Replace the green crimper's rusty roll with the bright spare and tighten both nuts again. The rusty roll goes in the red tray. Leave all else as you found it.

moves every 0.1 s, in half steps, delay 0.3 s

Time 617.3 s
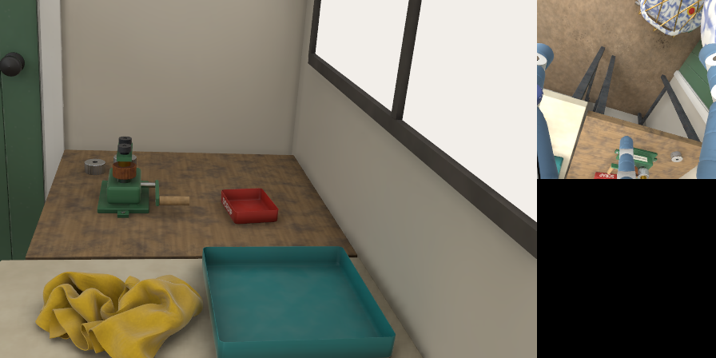C521 R323586503500600501495499600142t500418647i571541647m429541647e263490546

hold
B502500500
B506500501
B512501503
B519501505
B525501506
B531501507
B536502508
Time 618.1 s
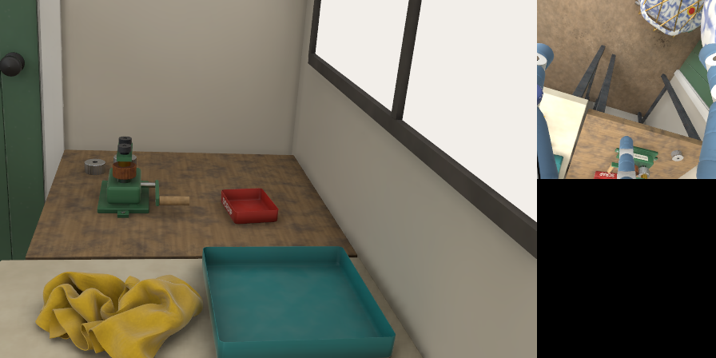C521 R327586504500600501495499600142t500418647i571541647m429541647e265490546

B540502509
B543503510
B547503511
B549503511
B551502512
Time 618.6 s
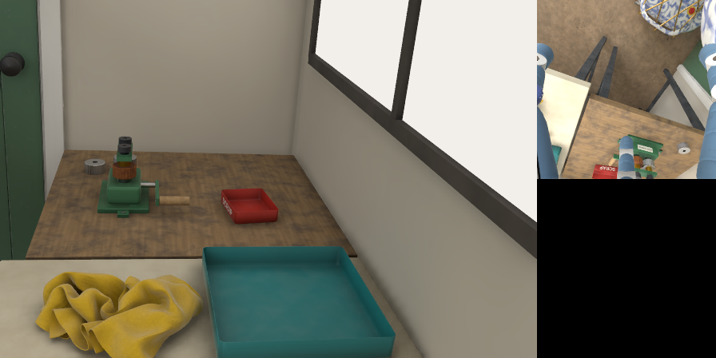C521 R344586507500600501492499600142t500418647i571541647m429541647e282490548

B552503512
B552503512
B550503511
B549502511
B546502510
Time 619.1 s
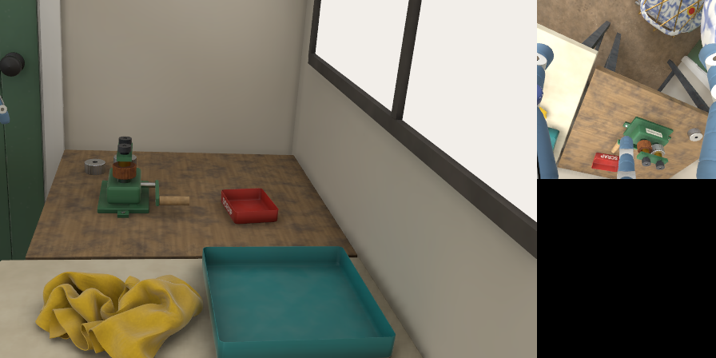C521 R374586515500600501488499599142t500418647i571541647m429541647e307490553

B543502510
B539502509
B534502508
B529502507
B523501505
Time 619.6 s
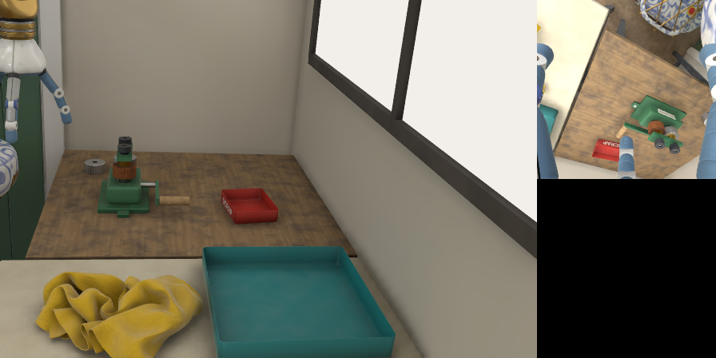C521 R399586522499600501484499599142t500418647i571541647m429541647e332490558

B518501504
B511501502
hold
hold
hold
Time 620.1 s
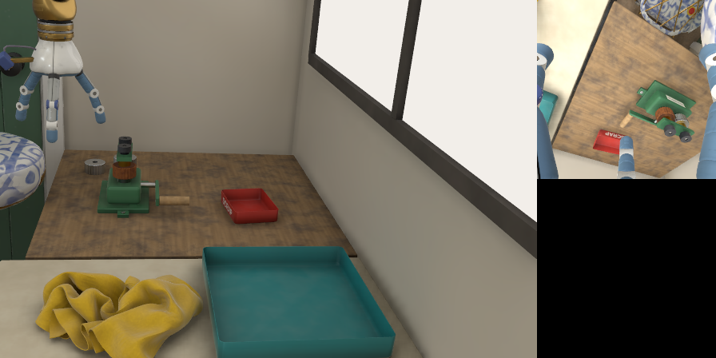C521 R412586527499600501482499598142t500418647i571541647m429541647e346490561

hold
hold
R501498510500548500500t500505500i495497500m505497500
R503496525500596500500t500511500i491495500m509495500
R506494539500616500500t500511500i490494500m510494500
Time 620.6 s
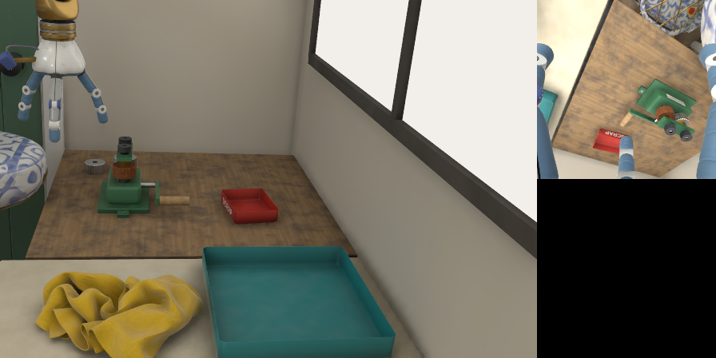C521 R412586527499600501482499598142t500418647i571541647m429541647e347490561

R506492549500618500500t500509499i491495499m509495499
R507492559500618500500t500507500i491495500m509495500
R508492565500618500500t500505500i490494500m510495500
R510494570502620498500t500506500i490494500m510494500
R510496570502620498500t500507500i490494500m510494500
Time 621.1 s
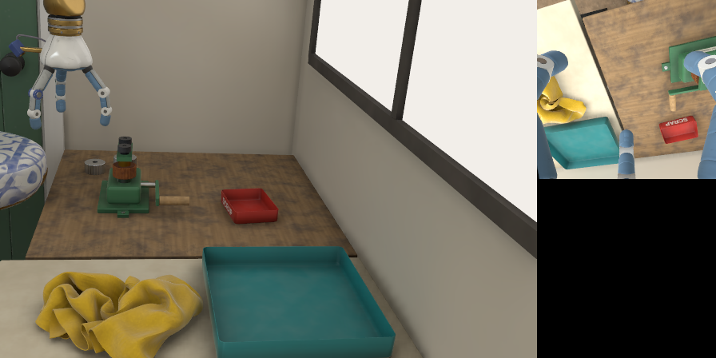C521 R413584536499600500563500578118t500432647i558533647m442533647e345490564

R508498567502618498500t500508500i490494500m510494500
R508502567502618500500t500508500i490494500m510494500e498502520
R508508567502618500500t500508500i490494500m510494500
R510514568502618498500t500508500i490494500m510494500
R509524561502618498500t500509500i489494500m511494500
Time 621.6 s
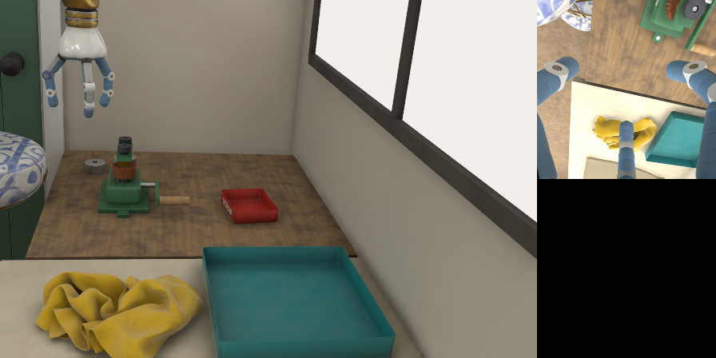C521 R416583554500600499598500482088t500443647i543525647m457525647e342491568

R506534553502618498500t500511500i489494500m511494500
R506540539502620498500t500512500i495497500m505497500
R505542527502620498500t500512500i495497500m505497500
R502540514502620498500t500512500
R501534508502618498500t500503499i494496498m506496498
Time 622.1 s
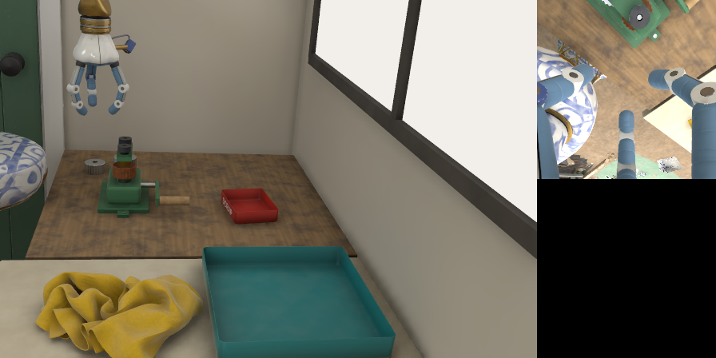C521 R418589569500600499532500405055t500457647i527516647m473516647e344491570

R500526504502618500500t500502500i499500500m501500500
R500518502500610500500t500502499i499499499m501499499
R502510500500572500500t500508498i493496497m507496497
R500504500500528498500t500501500i501501500m499501500
Rt500501500i499500500m501499500
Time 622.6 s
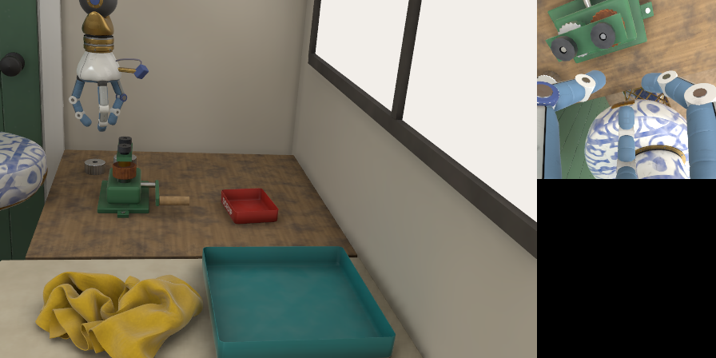C521 R418598572499600500432500426040t500468646i523513646m477513646e350491567

R500498500500500500500t500499501i505503502m495503502
R500498500
hold
R504502500
R525508511500498500500
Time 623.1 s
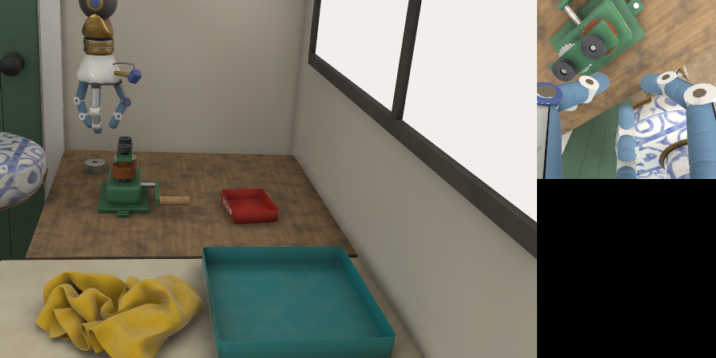C521 R418599573500600500418500443036t500472646i521513646m478512646e351491567

R548516522500496500500
R556530525500494500500e589512430
R548542524500494498500
R530544516500496498500
R511540507t500502500i498499500m502499500e539514491
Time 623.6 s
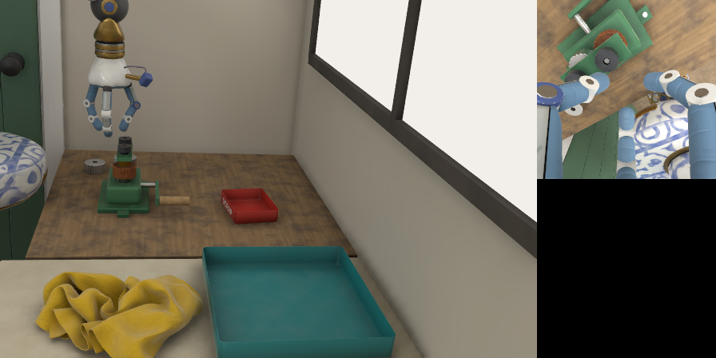C521 R424602575499600500419499441040t500472646i524514647m476514647e358491561

R502532500t500504500i496497500m504498500e520508504
R498522500t500504500e511504505
R498512500t500504500i496497500m504497500e506500503
Rt500504500i495498500m504497500
Rt500504500i495498500m504497500
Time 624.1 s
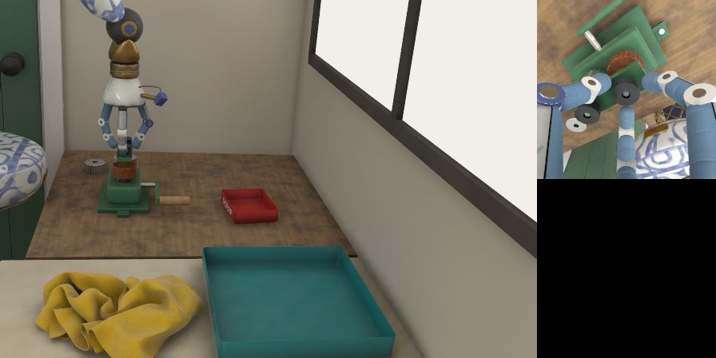C521 R430612578500600500421500439035t500475646i522512647m478513647e374495553

Rt500504500i495498500m501500500
Rt500502499i496498498m504498498
Rt500507496i490494494m511494494
Rt500509496i488492493m513493494
Rt500509496m510494495
hold
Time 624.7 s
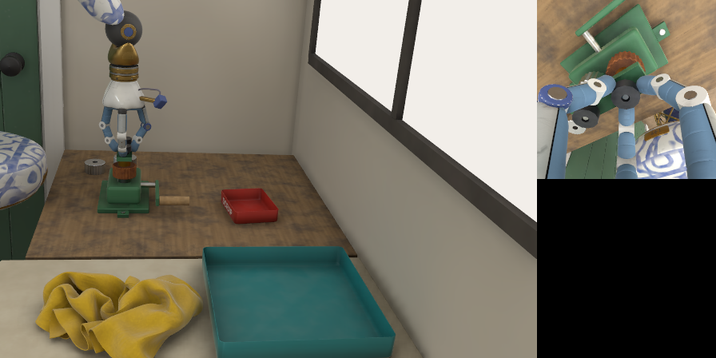C521 R429613578500600500421500439025t500479646i517510647m483510646e375495553

hold
R500498500t500509496i488492494m510494495
R500496500
Rt500510496i488491493
Rm511493495
Ri487491493
Rt500511495m512493494
R500496500500474500500i487490492
R500494500500426500500m512492493
R500494500500390500500t500512495i486489492
R500494500500378500500t500513494i485489490m514491492e503506470
R500494500500376500500
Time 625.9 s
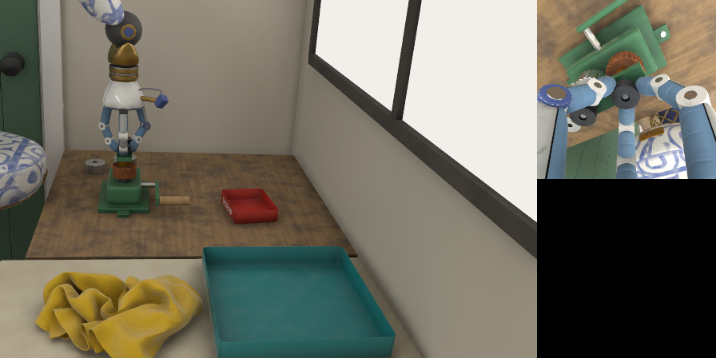C521 R429613578500600500430500429023t500480646i516510646m484509646e375495553

R500494500500376500500i484488490e508510463
R500494502498376500500
R498494502500376500500e511516455
R498494502500376500500
R498494500500376500500e517526444
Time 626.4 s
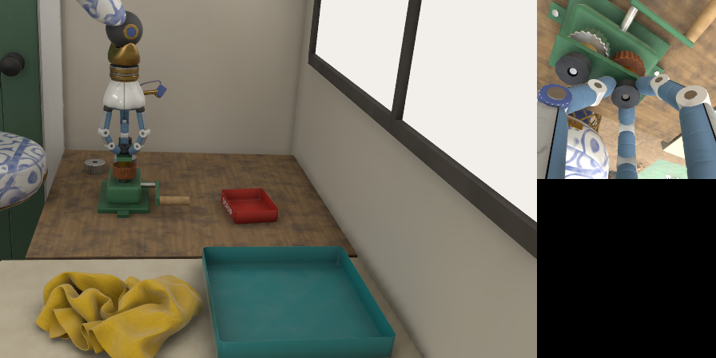C521 R430612578500600500531500405022t500480646i516509646m484509646e377497545

R498494500498376500500
R498496500500376502500e523536438
R498496500500376502500e526542437
R498494500500378502500
R496496500498376500500e525548443
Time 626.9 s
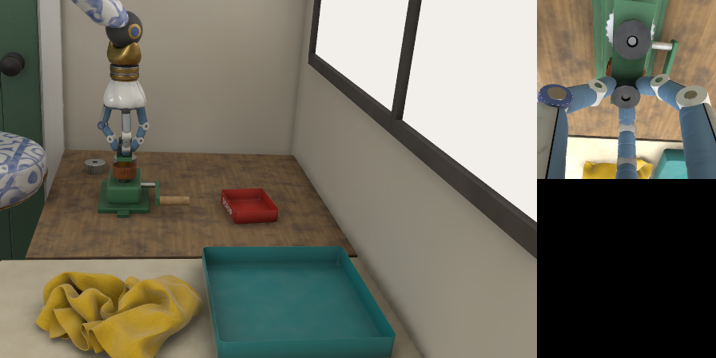C521 R430612578501600500599499488022t500480646i516510646m485509646e381503533

R496496500498376500500i485487490
R496496498500376500500e524556448
R498496498498376502500
R498496498498376502500e525556461
R498496498498376500500
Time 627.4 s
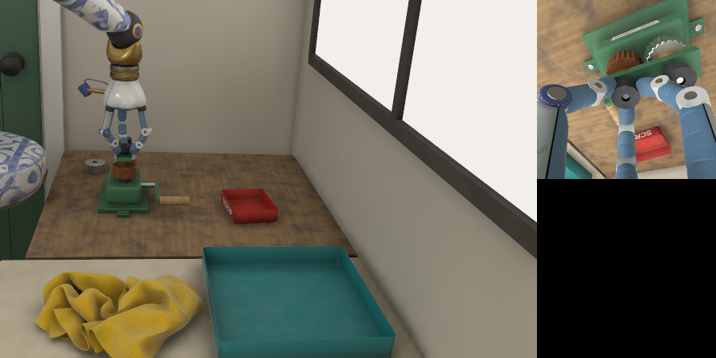C521 R430612578500600500555500584022t500480646i516510646m484509646e388515517

R498496498500376500500e522554468
R498496498498376500500
R500496498498376500500e523554478
R500496498498376500500
R500496498500404502500
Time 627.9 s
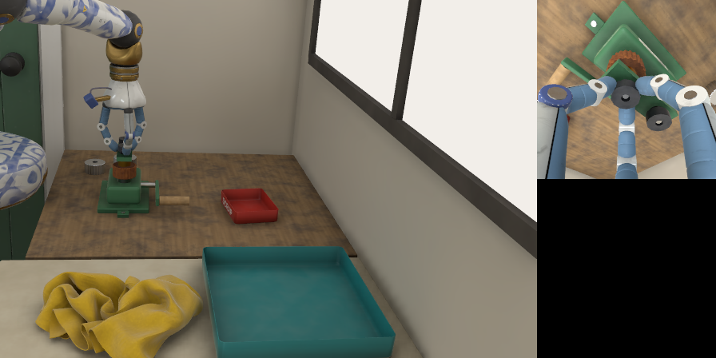C521 R430612578500600501448500586022t500480646i516510646m484510646e394529508

R500496498500452500500
R500496498500486500500
Ri486486490m513490492
hold
R500494500t500506497i493493495m507495496
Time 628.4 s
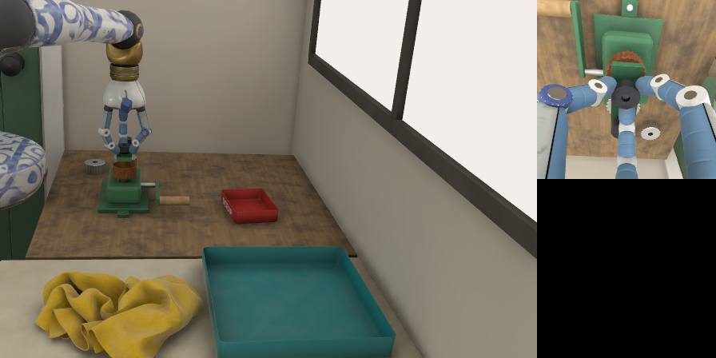C521 R430612578500600501403500525022t500480646i516510646m484510646e398540503

R500492500t500501500i499500500m501500500
R500490498498528500500t500499500i501501500m499500500e496488504
R500488498500574500500t500498500m499500500e488468513
R500492500500610500500i502500499m499500499e480452516
R500494500500624500500t500497500i503501500m499500499e477444522
R500496500500624500500m498501499
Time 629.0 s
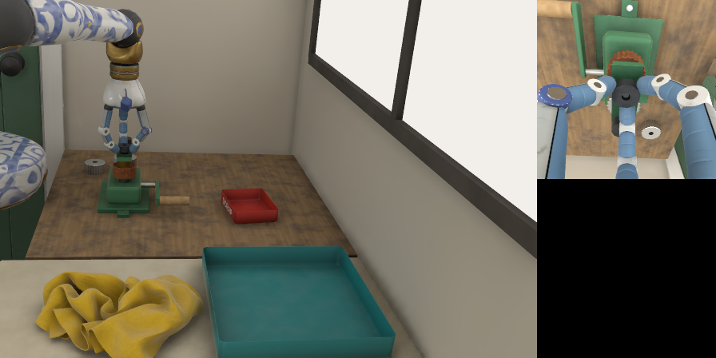C521 R430611578500600500405500531025t500479646i517511647m483511647e398539504

R500498500500624500500t500499500i502501500
R500498500502624500500i501501500e474446531
R500498500502624500500i502501500m498500500
R500498500502624500500t500499500m498500501e474448537
R500498500500622500500
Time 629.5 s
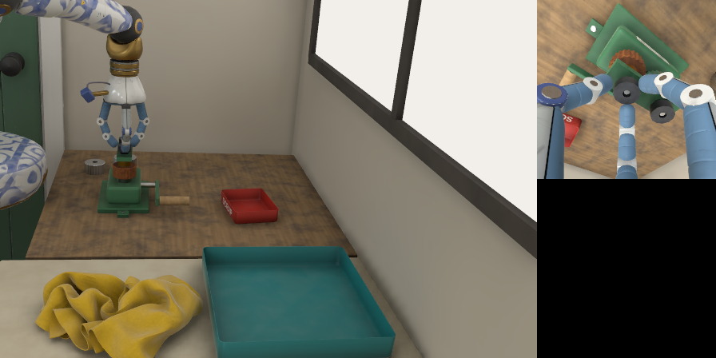C521 R430610578500600499481501598031t500476646i520511646m480512646e392524510

R500500500500624500500t500498500i501501500e472450549
R500500500500624500500
R500498500502624500500e471456555
R500498500500622498500
R500498500500622498500e475462558
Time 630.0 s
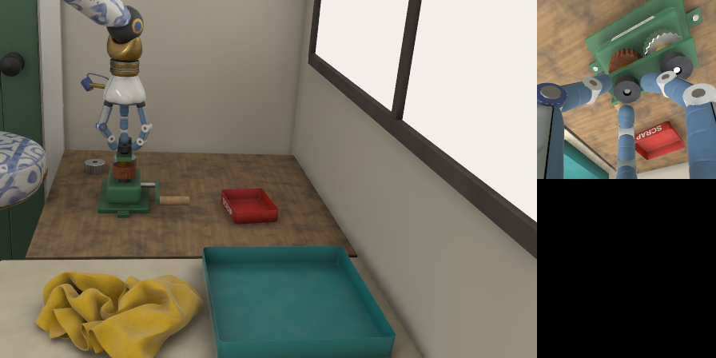C521 R430610578500600500580500560035t500475646i522513646m478513647e385511521

R500498502502622500500
R500498500502624500500
R500500500500624500500e480478552
R500500500500624500500
R500498498500624498500e485486541
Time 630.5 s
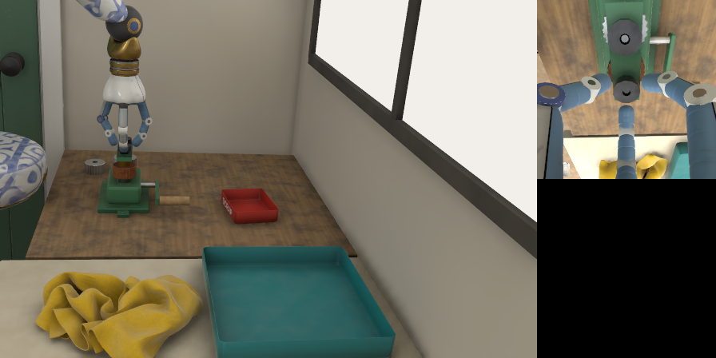C521 R430610578500600500589500454036t500474646i522513646m478513647e378500536

R500500500500622498500
R500504500500624500500
R500506500502624500500t500504500i496498500m505498500
R500506500500622500500e498498520
R498506500500596500500t500504500i496498500m505497500
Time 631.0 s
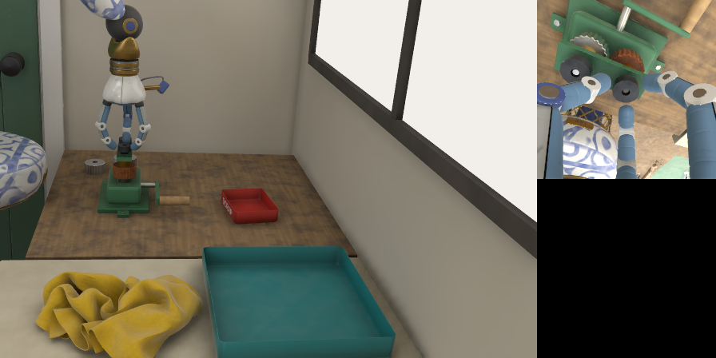C521 R430610578500600500508500400036t500474646i522513646m478513647e374495548

R500504500500550500500t500504500i496497500m505497500
Rt500504500i496497500m500499499
Rt500502500i500499500m500499499
R500500500500472500500t500504498i493496497m508495496
R500500500500424500500t500508496i488493493m514491493
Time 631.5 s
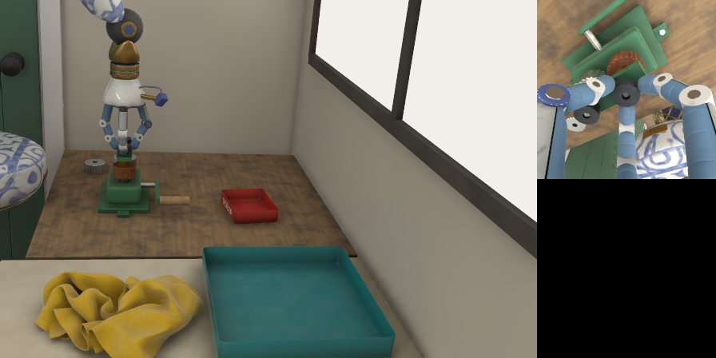C521 R430611578500600500421500439026t500479646i518511647m483511647e374495553

R500500500500388500500t500509496i487493493m515492493e507504477
R500498500498376500500t500509496m515492493
R500498500498376500500t500510496i486492493m516491492e508508467
R500498500500378500500t500512495i485492492m518491491
R500498500500376500500t500512494i483491491m519490490e511514457
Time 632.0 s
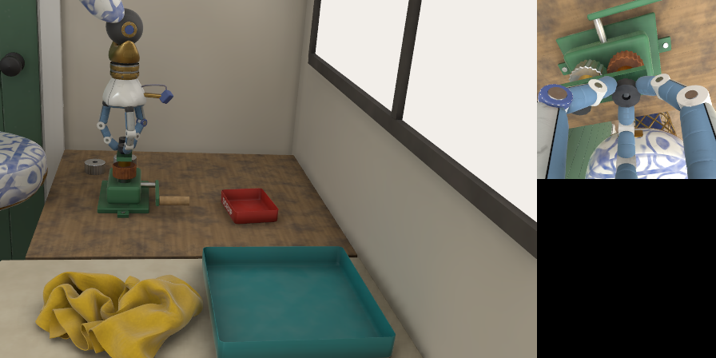C521 R430611578500600500455500411023t500480646i517510646m483509646e375495551

R498500500500374500500
R500500500500376502500e518520448
R500498500500378502500
R500498500500376500500e521530440
R498500498500378500500
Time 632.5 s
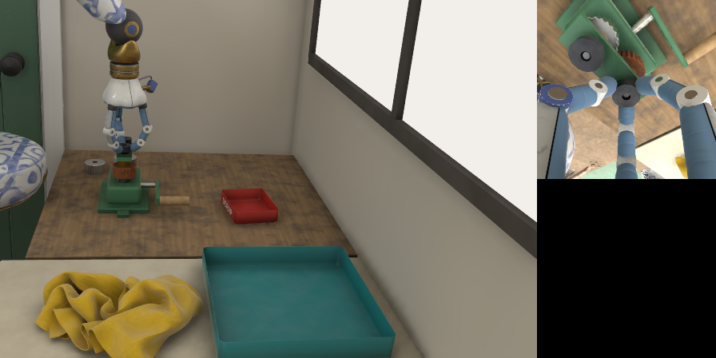C521 R430611578500600500562500421022t500481646i517509646m484509646e377498541

R498500498500376500500e526542437
R500500500498376500500
R500500500500376500500e529552443
R500500500500376502500
R500500498500378502500e528556451
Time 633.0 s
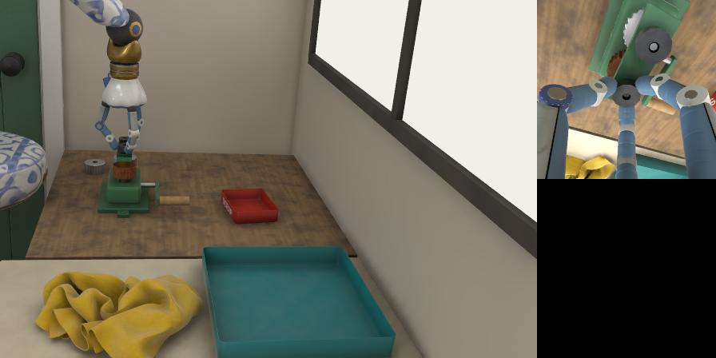C521 R430611578500600500598500521022t500481645i517509646m484510646e383507526

R500500500498376500500
R500500500498376500500i483493491e527556461
R500500500500376500500
R500500500500378500500e524558469
R500500500498376500500
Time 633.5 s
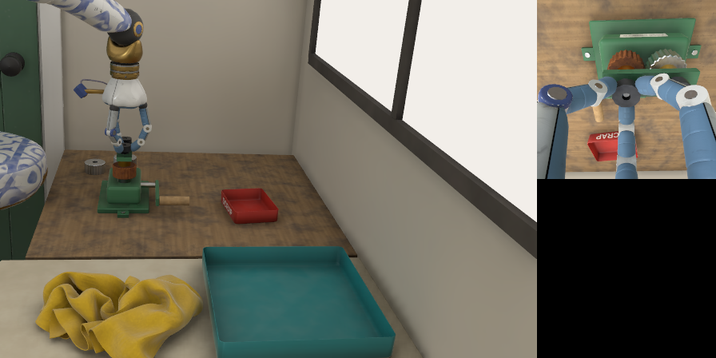C521 R430611578500600500524500597022t500481645i517509646m484510646e390520513

R500500500498376500500e525554479
R500500500500376500500
R500500500500402500500
R500500500498450500500
hold
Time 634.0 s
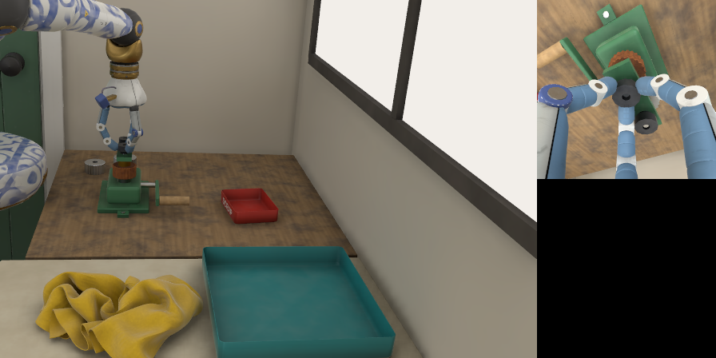C521 R430611578500600500423500564022t500481645i516510646m484509646e396535505

Rt500508497i488495495m514494494
hold
R500500500500500500500
Rt500506498i491496496m511495495
R500498500t500502499i497499499m504498499
R500494500500508500500t500499500i501500500m499500500
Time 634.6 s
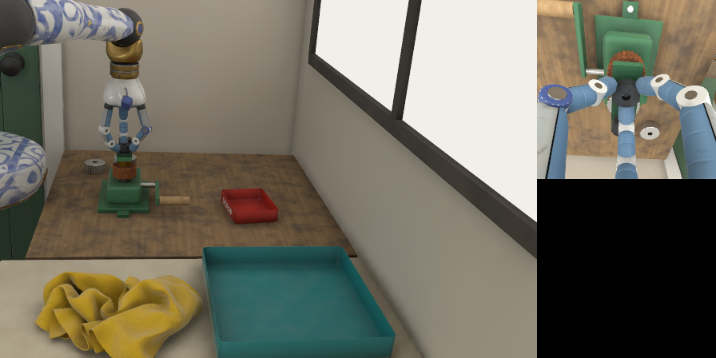C521 R430611578500600500403500525023t500481646i516510646m483509647e398539504

R500494500500550500500t500499500i501501500m499501500e493482505
R500492500500596500500t500498500i501501500m499501500
R500494500500618500500t500498499i501501499m498501499
R500494500500624500500t500497499i503502499m497501499e475446521
R500496500502624500500t500498500
R500498500502624500500i503501501m497502500
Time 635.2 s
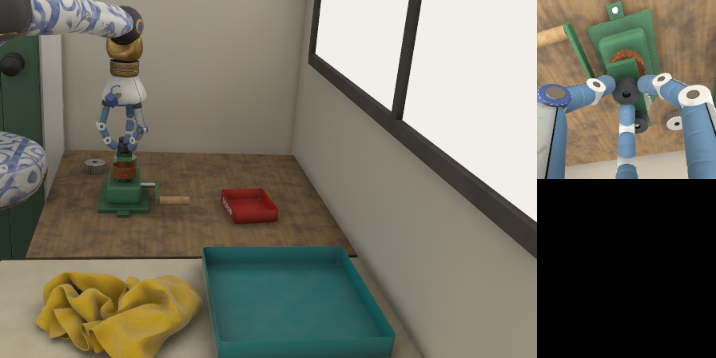C521 R430610578500600500424500565028t500478646i518511647m481512647e396535505

R500498500500624500500t500499501i502501501m498501500e474444533
R500498500500624500500t500499501
R500500500500624500500e473448541
R500500500502624500500t500499500
R500498500502624500500
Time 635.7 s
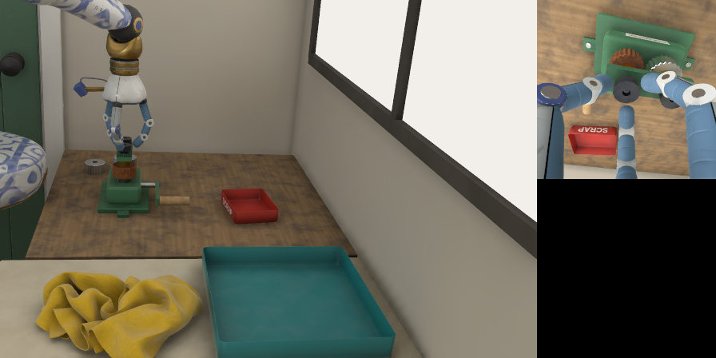C521 R430609578500600500525500597035t500475646i522513647m478513647e390520512

R500498500500622500500e472452553
R500498500500624500500
R500500500500624498500e473460557
R500498500500624498500
R500498500502622500500
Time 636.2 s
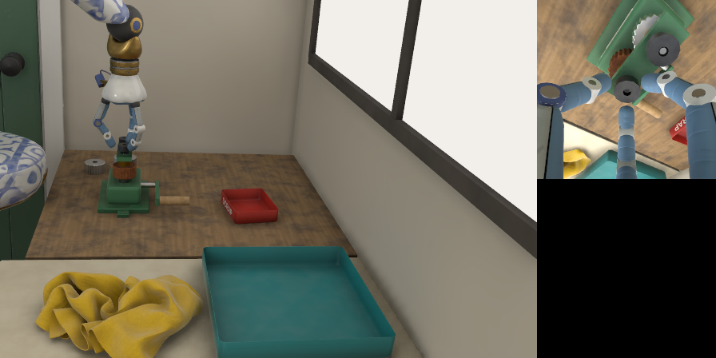C521 R430609578500600500598500520036t500474646i522513647m477513647e382507525

R502498500502624500500e480476554
R500500500500624500500
R500500500500624500500e485484545
R500500500500622498500
R500502500500624498500e490490531
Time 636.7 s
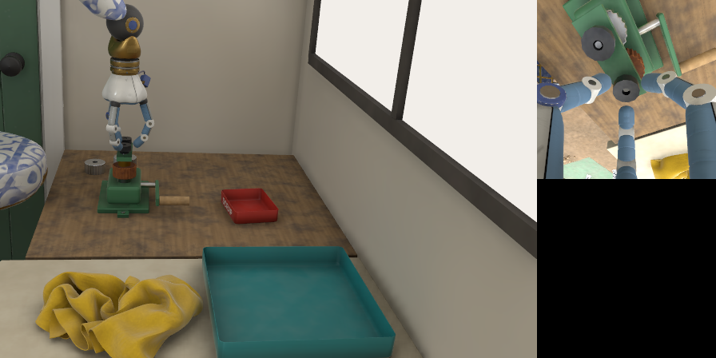C521 R430609578500600500560500420036t500474646i522513647m477513647e376498541

R500504500500624500500t500502500i498499500m502499500
R500506500502624500500t500505500i496497500m504498500
R500508500502616500500
R498504500500574500500t500505500i496497500m504498500
R500502500498528500500t500505500i495498500m504497500
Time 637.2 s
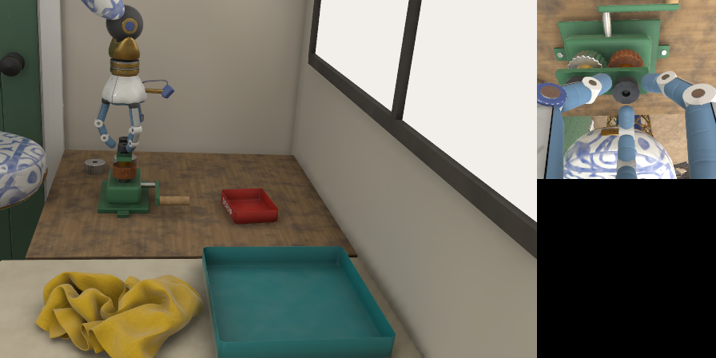C521 R430610578500600500454500411034t500475646i521512647m478513647e374495550

Rt500499500i495498500m504497500
R498500500500492500500t500503498i496498498m503498498
R498500500500450500500t500508496i490494494m510494495e502502484
R500500500500404500500t500514494i484491490m516492491
R500500498500380500500t500515494i482489490m517492491
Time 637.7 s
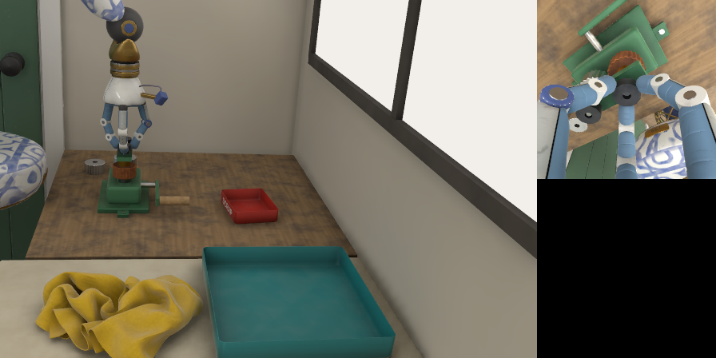C521 R430611578500600500421500439025t500479647i517510648m482510647e373495554

R500500500500376500500i483489490e507508471
R500498500498376500500i484488490m518493491
R500498498498376500500t500513494e513512461
R500500498500376500500m518494491
R500500498500376502500e518518448
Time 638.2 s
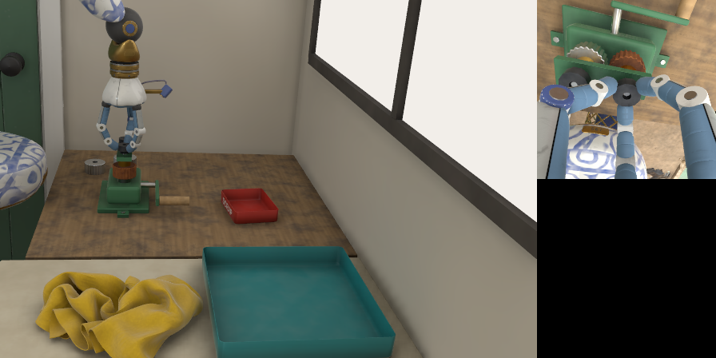C521 R430611578500600500498500400022t500481646i516510646m483508646e375496549

R500498500500376500500
R500500500500378500500e521528442
R500500500498378500500
R502500500498376500500e527540439
R500500500500376500500
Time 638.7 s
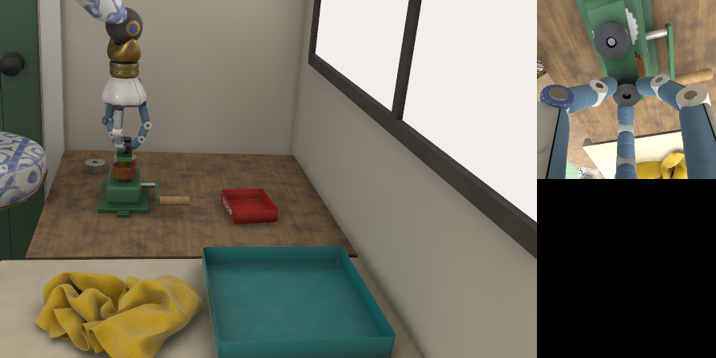C521 R430611578500600500584500446022t500481646i516510646m483509646e378500537

R500500500500376502500i484487490m518494491e527550439
R500500500498376500500
R500500500498376500500e530554449
R500500500500376500500
R500500500500376502500
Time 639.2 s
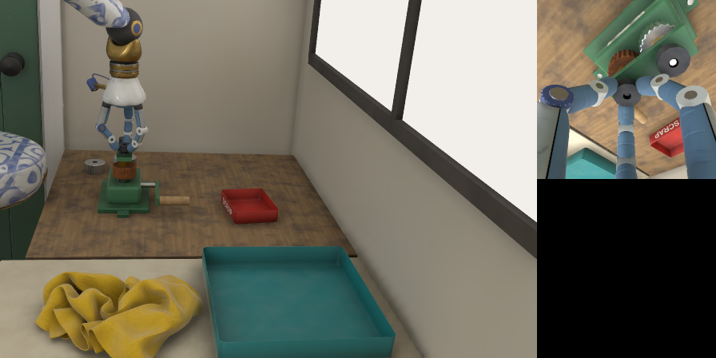C521 R430611578500600500579500561022t500481646i517510646m483509646e385510522

R498500502498376500500e526558465
R498500502498376500500
R498500500500376500500
R498500500500376502500e525554477
R498500500500378500500
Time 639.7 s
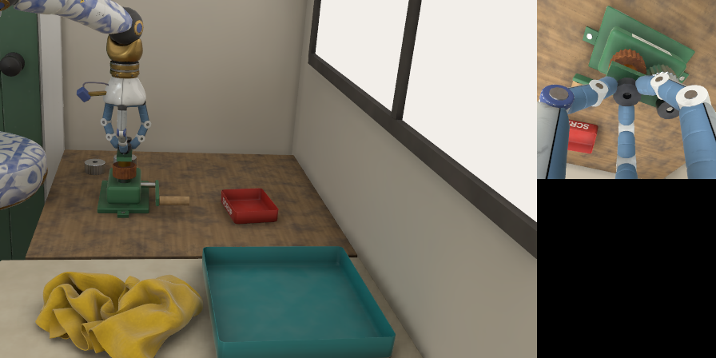C521 R430611578500600500479500598022t500481646i517509646m484509646e392524510

R498500500500384500500e522550486
R496500500498426500500
R498502500498470500500
hold
hold
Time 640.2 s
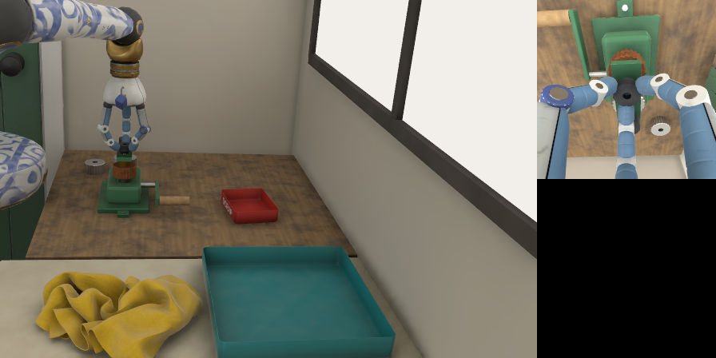C521 R430610578500600500407500537022t500481646i517509646m484509646e398538504

R498498500t500510496i487490493m513496494
R498494500500510502500t500503499i496496498m505499498
R498492498500550500500t500499500i501500500m499500500
R498492498500596500500i501501500m499500500e481460510
R498492500502620500500t500499500i501502500m498500500e478452516
R500494500502624500500t500498500i502502500e475446521
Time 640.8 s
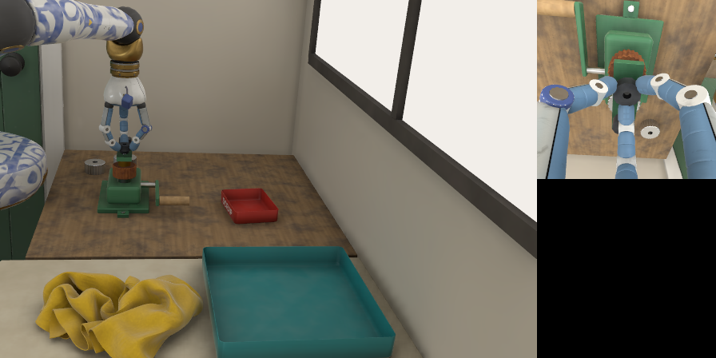C521 R430610578500600500404500526023t500480647i517509646m483509646e398539504

R500496500500624500500t500496499i503502499m497501499
R500498500500624500500e474444529
R500498500500624500500t500498500i502502500m497502500
R500498500502624500500t500499501
R500498500502624500500t500499501i501501501e471448541
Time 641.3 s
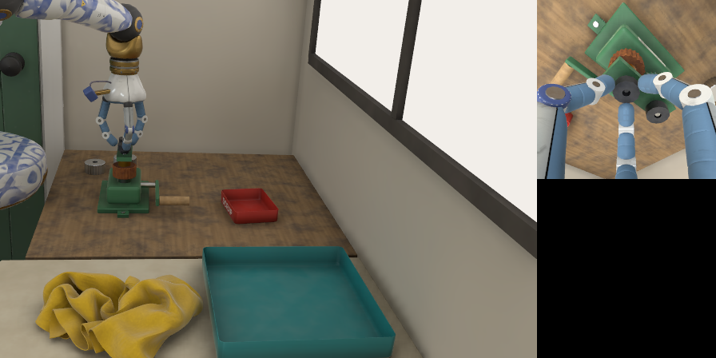C521 R430609578500600500470500595029t500477646i520511646m481511646e392526509

R500500500500624500500
R502500500500622500500e472452551
R500498500500624498500
R500498500502624498500e471456555
R500498500502622500500
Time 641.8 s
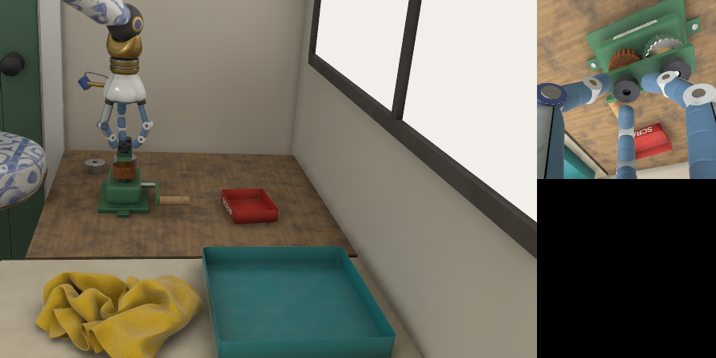C521 R430609578499600500573501569035t500475647i522513647m478512646e385512520

R500500500502624500500e477466558
R500500500500624500500
R500498500500622500500e479476556
R502498500500624498500
R500498500500622498500e483484542
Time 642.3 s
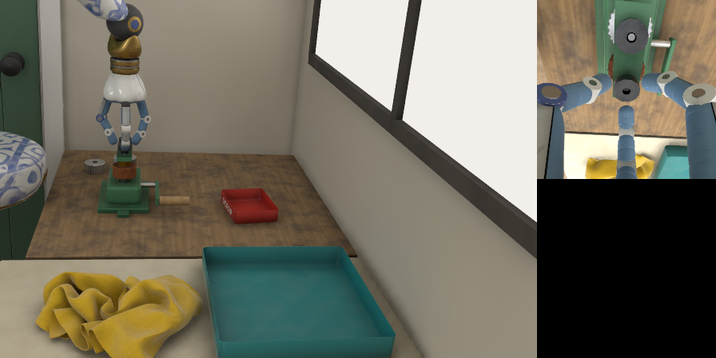C521 R430609578500600500593500464035t500475647i522513647m478513646e378500535

R500500500500624500500
R498502500502624500500
R500506500502624500500t500503500i497498500m501499501
R500506500500624500500t500505500i495497500m503498501e498498520
R500508500500614500500t500505500m504498500
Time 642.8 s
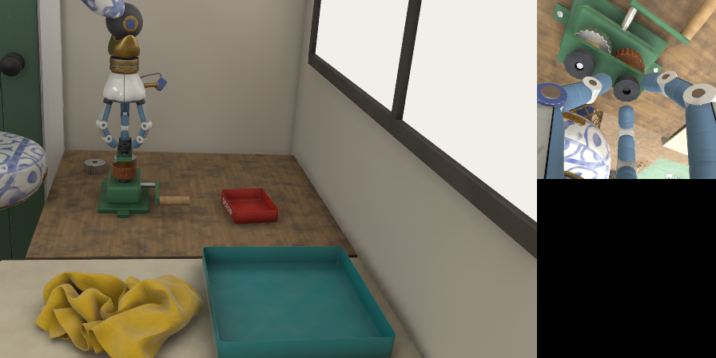C521 R430609578500600500509500400035t500475647i522513647m478513646e374496548

R500504500500574498500t500505500i495497500m505497500
Rt500505500i495497500m505497500
R500500500500504500500t500502499i498499499m502499499
R500500500500492502500t500506496i491496495m508495495
R500500500498450502500t500512494i485492491m514491491
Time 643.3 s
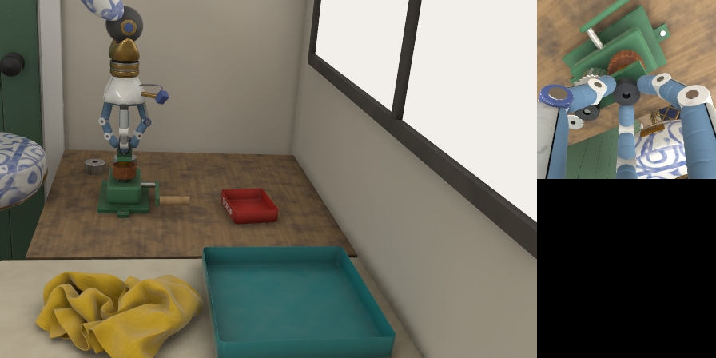C521 R430610578500600500424500435027t500479647i518510647m481511647e373495553

R500500500498404500500t500514493i482490489m518490490e506502481
R500498500500380500500i483489490
R500498498500376500500
R500498500500376500500e508508467
R500498500500376500500m518492491
